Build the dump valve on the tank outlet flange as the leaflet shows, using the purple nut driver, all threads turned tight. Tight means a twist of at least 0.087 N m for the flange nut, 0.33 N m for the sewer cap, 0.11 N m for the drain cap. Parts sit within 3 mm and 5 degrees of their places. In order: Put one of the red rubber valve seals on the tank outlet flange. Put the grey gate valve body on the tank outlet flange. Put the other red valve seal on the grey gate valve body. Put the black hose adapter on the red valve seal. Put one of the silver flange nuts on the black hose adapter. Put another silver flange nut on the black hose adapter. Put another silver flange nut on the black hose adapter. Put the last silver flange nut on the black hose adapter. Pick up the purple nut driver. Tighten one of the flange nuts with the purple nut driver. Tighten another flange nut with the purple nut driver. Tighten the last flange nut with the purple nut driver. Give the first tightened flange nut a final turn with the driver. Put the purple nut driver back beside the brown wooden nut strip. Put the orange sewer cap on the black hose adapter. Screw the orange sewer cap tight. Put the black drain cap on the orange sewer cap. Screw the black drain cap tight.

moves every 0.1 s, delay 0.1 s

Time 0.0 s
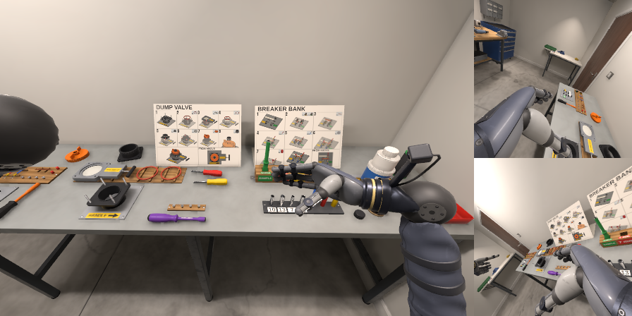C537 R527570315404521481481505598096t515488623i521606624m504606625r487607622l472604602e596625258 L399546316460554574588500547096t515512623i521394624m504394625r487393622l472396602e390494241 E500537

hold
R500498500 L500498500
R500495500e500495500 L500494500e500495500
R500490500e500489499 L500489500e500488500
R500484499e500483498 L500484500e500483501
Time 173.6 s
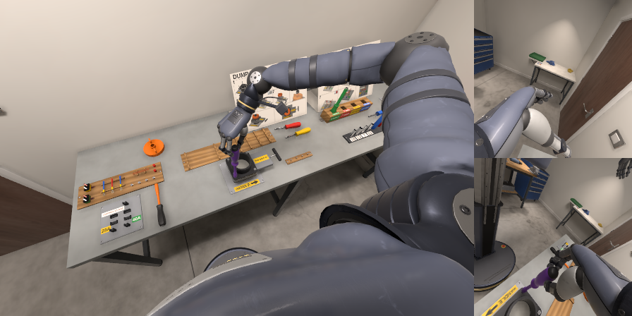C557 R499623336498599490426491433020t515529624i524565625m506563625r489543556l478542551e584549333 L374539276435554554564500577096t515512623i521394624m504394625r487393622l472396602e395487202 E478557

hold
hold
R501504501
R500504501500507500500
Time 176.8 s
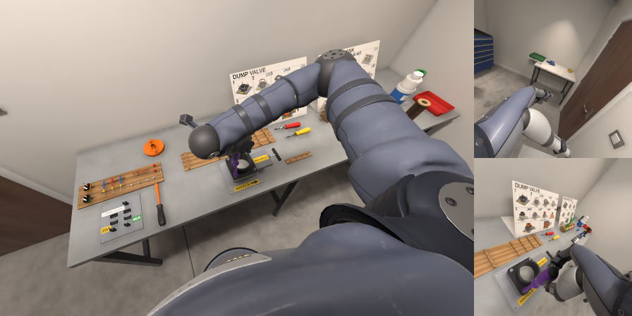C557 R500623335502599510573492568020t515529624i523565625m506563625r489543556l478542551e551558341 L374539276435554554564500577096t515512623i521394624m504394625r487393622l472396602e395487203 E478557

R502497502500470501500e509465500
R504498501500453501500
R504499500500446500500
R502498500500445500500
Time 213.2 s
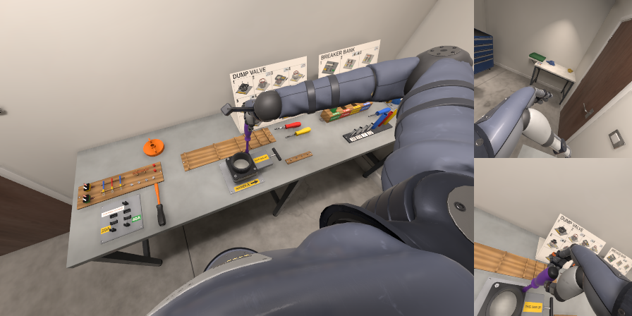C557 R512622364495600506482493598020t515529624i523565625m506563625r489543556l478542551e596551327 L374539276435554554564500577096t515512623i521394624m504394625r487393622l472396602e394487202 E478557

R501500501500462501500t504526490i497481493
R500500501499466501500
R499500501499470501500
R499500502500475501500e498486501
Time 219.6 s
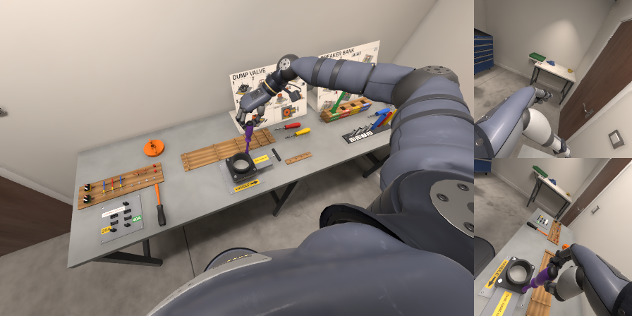C557 R512624365494600493406492467020t515529624i525565625m507562625r489543556l478542551e593560328 L374540276435554554564500577096t515512623i521394624m504394625r487393622l472396602e394487203 E478557

R501507500
hold
Rt505523492i496481493
hold
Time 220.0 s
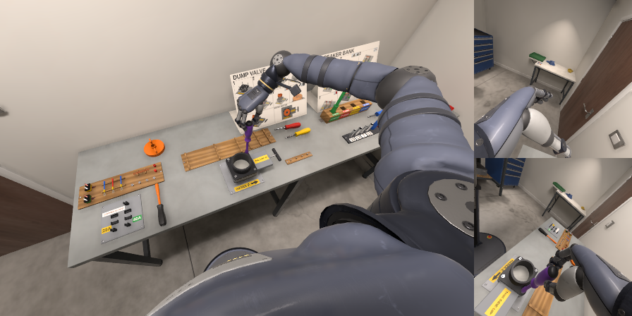C557 R512624365495600492412492454020t515529624i525565625m507563625r489543556l478542551e589562331 L374540276435554554564500577096t515512623i521394624m504394625r487393622l472396602e394487204 E478557

R501507501500502499500
R501507501500519499500t504524492m500494498
R503507500500539499500e534490481
R505507498500545499500e534486480
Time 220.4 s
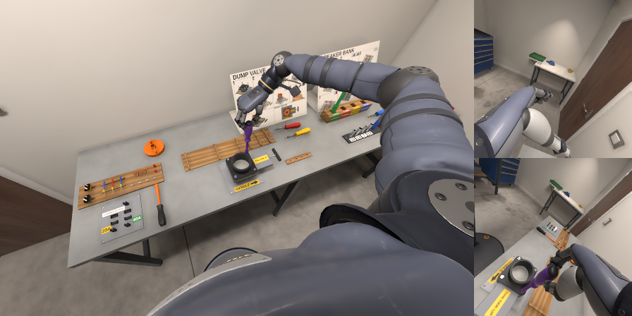C557 R512624365494600493407492463020t516529624i524566625m506562625r489543556l478542551e592561329 L374540276435554554564500577096t515512623i521394624m504394625r487393622l472396602e395487203 E478557

R505507498500540499500e526486483
R503507499500535500500t503525491e518488487
R501507500500532500500e512488491
R500507499500529500500e508489494
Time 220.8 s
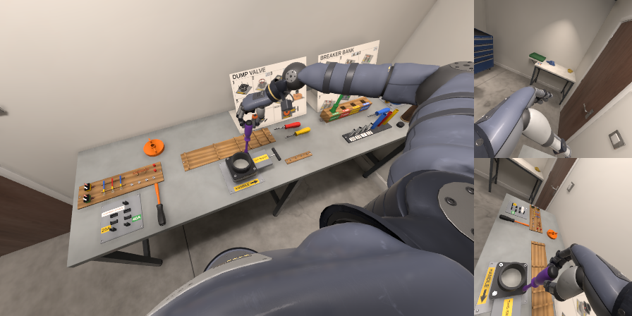C557 R512623366492600497401493515020t516529624i524565625m506562625r489543556l478542551e602555322 L374539276435554554564500577096t515512623i521394624m504394625r487393622l472396602e394487204 E478557

R500507498499526500500e504491497
R501507497499525500500e502496500
R502507497499526499500
R502507498500529499500
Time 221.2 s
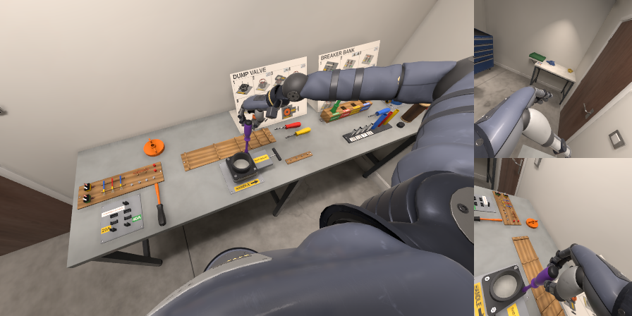C557 R512623365491600501418492557020t515529624i524566625m506563625r489543556l478542551e605550320 L374539276435554554564500577096t515512623i521394624m504394625r487393622l472396602e395487203 E478557

R501507499500532500500
R500507499500535500500
R499507498499542500500
R499507498499550500500e465513524
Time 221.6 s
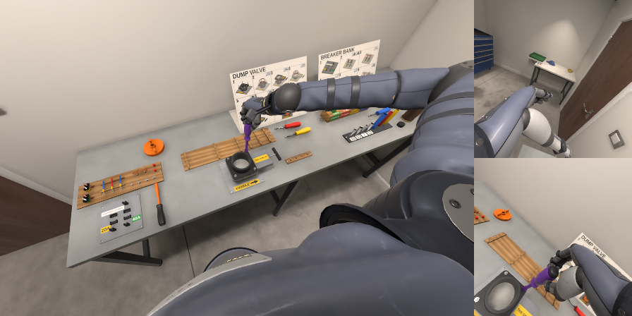C557 R513623365492600505451492587020t515529624i524566625m506563625r489543556l478542551e604554321 L374538276435554554564500577096t515512623i521394624m504394625r487393622l472396602e394487203 E478557

R498507498500554500500e452513529
R498507499500555500500e446515528
R498507499499555499500e443517524
R498507499499555499500e444516519
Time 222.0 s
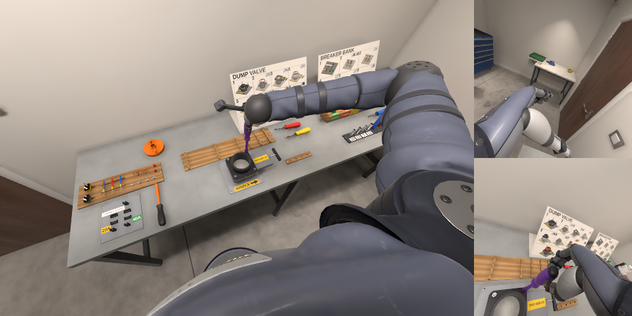C557 R512623365496600509525492597020t515529624i524566625m506563625r489543556l478542551e587560332 L374539276435554554564500577096t515512623i521394624m504394625r487393622l472396602e394487203 E478557

R497507499499555499500e447508515
R498506499500552499500e453501511
R499503500500533499500m500493497e469494507
R499499501500510500500
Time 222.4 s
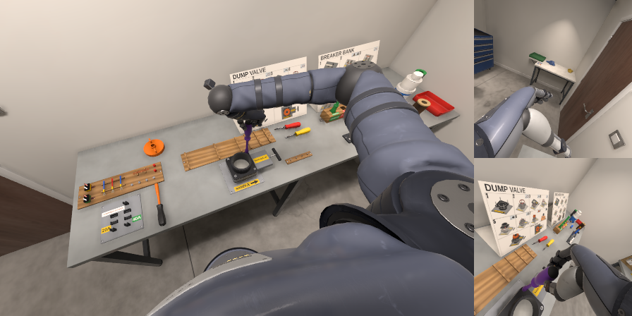C557 R512624364504600508586493550020t515529624i524566625m506563625r489543556l478542551e566563339 L374539276435554554564500577096t515512623i521394624m504394625r487393622l472396602e394487203 E478557

R501498502500482501500
R503499501501459501500e531485495
R503499499501448500500 Le498500500
R502499499500446500500
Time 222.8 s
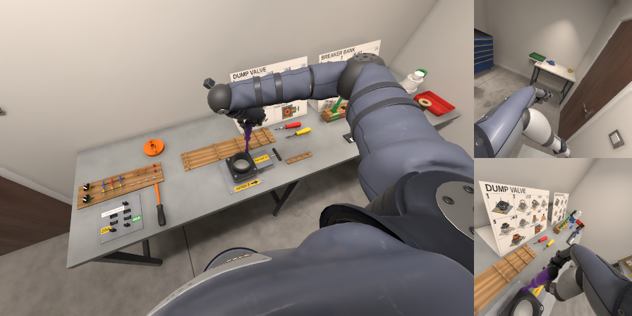C558 R512623364504600508581493558020t515529624i524565625m506563625r489543556l478542551e570559337 L374539276435554554564500577096t515512623i521394624m504394625r487393622l472396602e395487202 E478557

R501499500500445501500e552484481
R501499501500445501500
R501499501500445501500
R501499501500446501500e546491472
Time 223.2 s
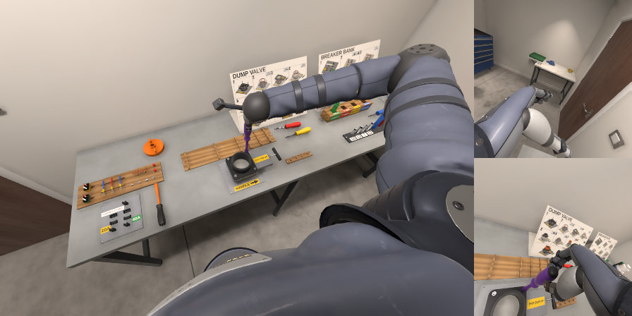C557 R512622364497600507506493600020t515529624i523565625m506563625r489543556l478542551e590552330 L374538276435554554564500577096t515512623i521394624m504394625r487393622l472396602e394487202 E478557

R501499500500453501500
R501500501500461502500
R499500501500465502500e510487491
R499500501500469501500
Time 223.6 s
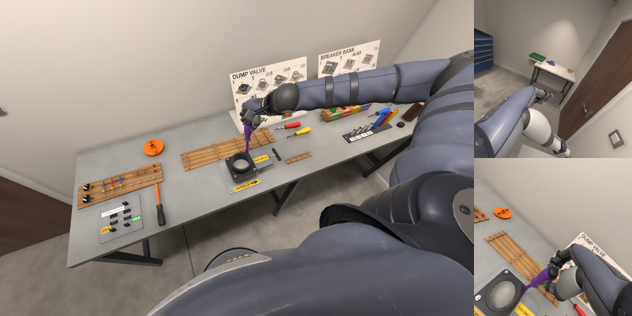C557 R512623364493600503441494580020t515529624i523565625m506562625r489543556l478542551e603549321 L374539276435554554564500577096t515512623i521394624m504394625r487393622l472396602e394487203 E478557

R500500502500474501500
R500499502500477501500
R500499502500478501500e498504502
R500499501500478500500e500515501
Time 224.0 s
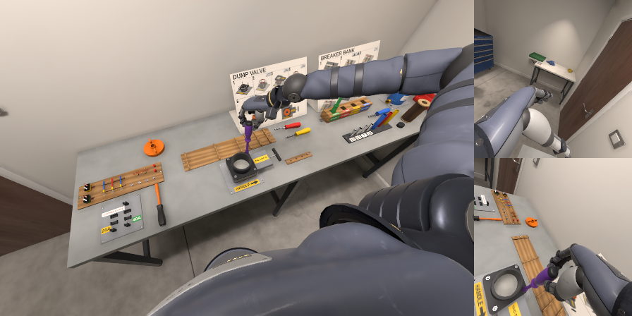C557 R513623365492600500414493551020t515529624i523565625m506562625r489543556l478542551e603544321 L374539276435554554564500577096t515512623i521394624m504394625r487393622l472396602e394487203 E478557

R500500500500474500500e498523502 Le501502500
R499499501500469500500e494527505 Le501501501
R499499501500466501500e488528508
R499500501500461501500
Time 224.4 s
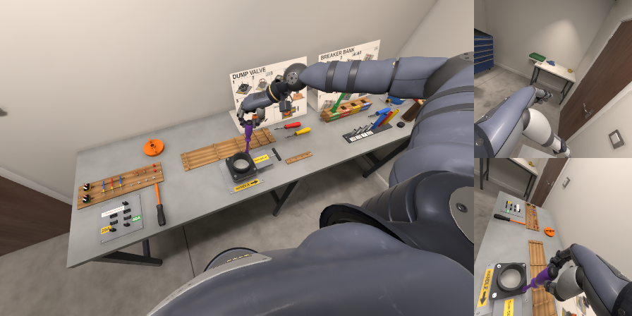C557 R512623365493600497401493515020t515529624i523565625m506562625r489543556l478542551e602552322 L374539276435554554564500577096t515512623i521394624m504394625r487393622l472396602e394487203 E478557

R498500500500453500500
R497502500500461500500
R498506500500481500500
R500507500500495500500
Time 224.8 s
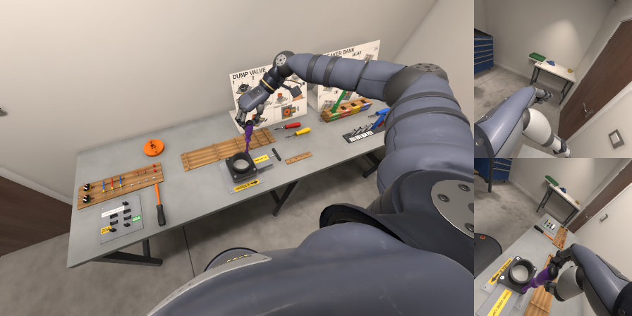C557 R512623365495600492410492458020t515529624i523566625m506562625r489543556l478542551e590560329 L374539276435554554564500577096t515512623i521394624m504394625r487393622l472396602e394487202 E478557

hold
R503507500
hold
hold
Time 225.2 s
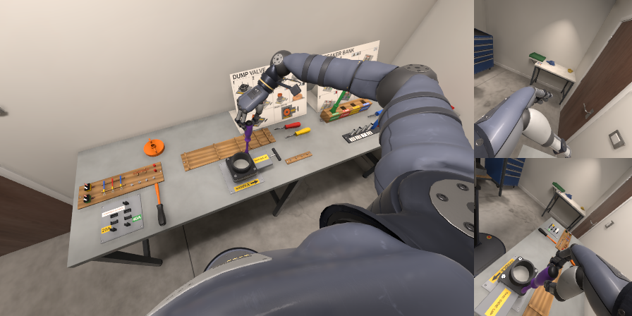C557 R512624365494600492412491454020t515529624i523566625m506562625r489543556l478542551e589561331 L374539276435554554564500577096t515512623i521394624m504394625r487393622l472396602e394487204 E478557

R501507501500514498500
R503507500500536498500
R504507499500545499500e535489479
R505507498500541500500e528486482
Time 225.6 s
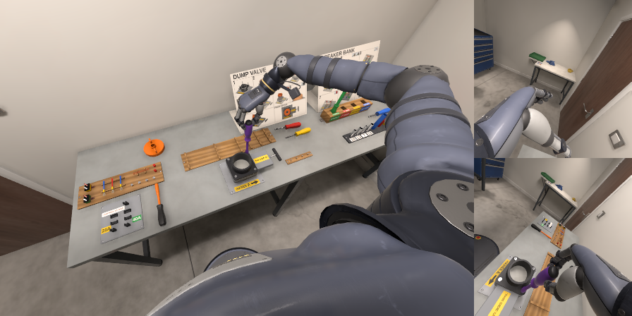C557 R512624365494600494403493476020t515529624i523566625m506563625r489543556l478542551e595560327 L374539276435554554564500577096t515512623i521394624m504394625r487393622l472396602e395487203 E478557

R503508499500536500500e519486487
R502508499500533500500
R501507499500529499500t503525491
R500507498500526499500e504489498
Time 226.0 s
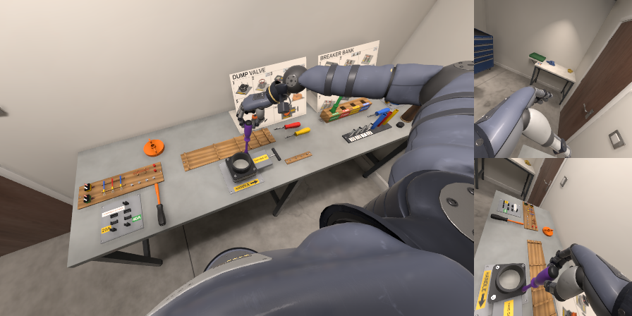C557 R512624366491600498405492530020t515529624i524566625m506563625r489543556l478542551e603554321 L374539276435554554564500577096t515512623i521394624m504394625r487393622l472396602e394487203 E478557

R501508498500525500500
R502508498499525500500
R502508498499529500500
R501508498500533500500
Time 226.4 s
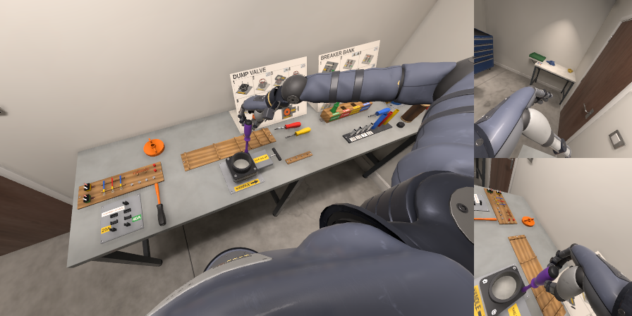C557 R512623365491600501422492562020t514529624i524565625m506563625r489543556l478542551e605551320 L374539276435554554564500577096t515512623i521394624m504394625r487393622l472396602e394487203 E478557

R500507499500534500500
R500507499499540500500e481512514
R499507499499549500500e467513523
R499507498500554500500e455514528
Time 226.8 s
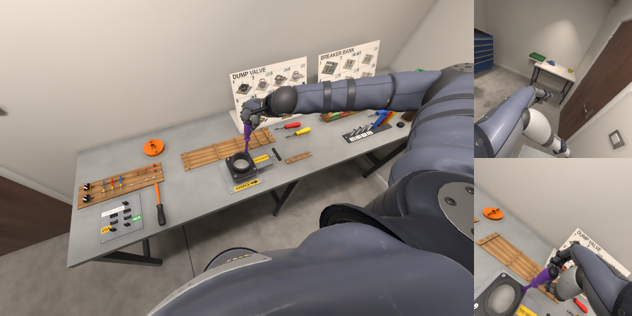C557 R513623365493600505463493593020t514529624i524565625m506563625r489543556l478542551e602556323 L374539276435554554564500577096t515512623i521394624m504394625r487393622l472396602e394487203 E478557

R498507498500555499500e447514529
R498507499500555499500e444516525
R498507499500555499500e445520519
R498508499499554499500e445508516
